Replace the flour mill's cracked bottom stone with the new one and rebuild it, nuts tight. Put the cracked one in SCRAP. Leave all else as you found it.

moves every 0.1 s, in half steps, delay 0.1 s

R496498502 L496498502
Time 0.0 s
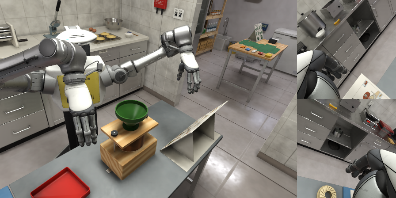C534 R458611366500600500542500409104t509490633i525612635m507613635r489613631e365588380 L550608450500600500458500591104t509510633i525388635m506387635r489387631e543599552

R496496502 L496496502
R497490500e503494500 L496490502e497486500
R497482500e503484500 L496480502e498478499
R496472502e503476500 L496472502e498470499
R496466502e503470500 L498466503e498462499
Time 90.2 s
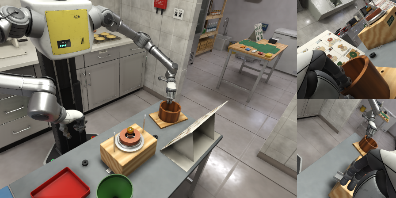C534 R431651399500600500555500584035t514525634i526577636m507576635r489544571e338570373 L553694536502591458497542591004t517459633i525439636m507439636r489454560e492610615

Lt502460478
Lt502460478
Lt501460478e489520497
Lt501460478e473540495
Lt501460478e465552492
L497496500499500499500t501460478e462556486
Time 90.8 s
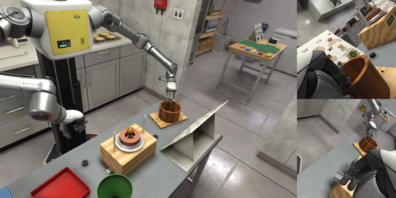C534 R431651399500600500555500584035t514525634i526577636m507576635r489544571e338571373 L553694536502591458497542591004t517459633i525439636m507439636r489454560e490613615

Lt501460478e461558479
Lt501460478e472544479
Lt501460478
Lt501460478
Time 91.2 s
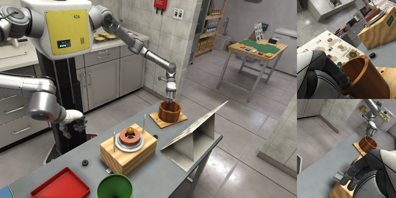C534 R431651399500600500555500584035t514525634i526577636m507576635r489544571e338570373 L553694536502591458498542590004t517459633i525439636m507439636r489454560e482624612

Lt500460478
Lt500460479
R499498501t500499500i500501499m500502500 Lt499467484i496521490m499520488
R514500512500510500500 Lt499487495i499508497m500508496
R532500525500522500500i500501500 Lt500500499i501500500m501500500
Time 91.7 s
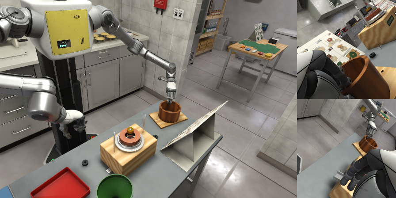C534 R431651399500600500555500584036t514525634i526577635m507577635r489544571e338571373 L553694536502591458498542591004t517459634i525439636m506439636r489454560e482624612

R548500548499542499500 Lt500501500i501500500m501499500
R559498565499558499500 Lm500499500
R560494575499568499500 Lt500499500i499499500m500499500
R559492574500574497500 L497496500t500501499i500498499m500497499
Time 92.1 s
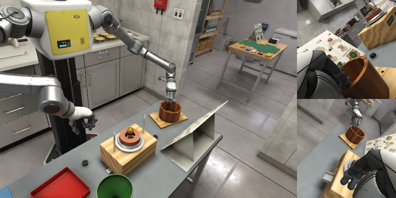C534 R441652407498600499576502565038t514524634i526578635m507578635r489544571e343574373 L553694536503590457497543590009t516462634i525437636m507438636r489454560e482624612

R556492565500576497500 L497478500t499505500i500494499m500493499r500501503
R559492557499578496500 L497458500t499509500i500491499m500491499r500501506
R561492550499578496500 L499444501t499507501i500494500m500494500r500501506
R565490543499578496500 L497438500t499503500r500501506
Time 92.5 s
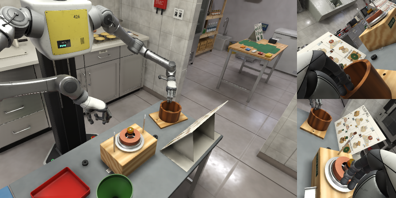C534 R454650421498600500598502517038t514524634i526578635m507578635r489544571e350595377 L553690536503590457497543590020t516467634i525431635m507431635r489455563e481622614

R570492533497578497500 L490432490506500500500r500501505
R574496526497578497500 L479426475510498502500i500501500r500501504
R580500515497578500500 L462426451516494502500e523424539
R585506502497576500500 L444430426521490502500e539406532
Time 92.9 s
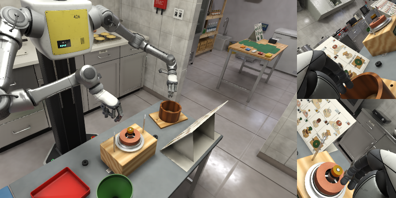C534 R469649428500600501592501462038t514524634i526578635m507578635r489544571e371614389 L551676534503592461497539592025t515470634i525428635m507429635r489456570e482613621

R584516492497570500500 L430438412525490501500e552410511
R575528484497560500500 L422444403525490504500e541464486
R551534484497544500500 L422448400525488504500e528524463
R523534489496526498500 L425450400525486504500e524560441
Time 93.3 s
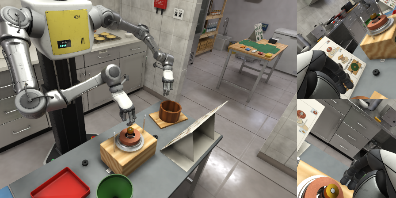C534 R486653427499600501563502422038t514524634i526578635m507578635r489544571e394621404 L539664518502598479490521597025t515470634i525429635m507429635r489456571e491598624

R504522496497512497500 L429452407523488503500e532560426
R496508498499504499500 L436454415520490503500e539550419
R497500500 L449462435513494502500
L464470457507498502500
